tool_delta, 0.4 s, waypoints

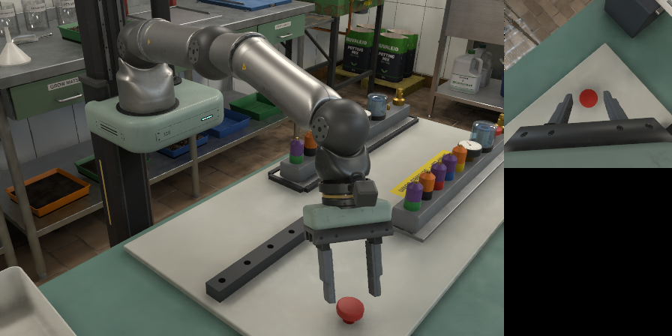R 137 474 519, 8 91 -41, -98 0 -21, 55. Camera 542, 0 48 88, 100 0 0

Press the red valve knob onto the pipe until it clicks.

R495500511
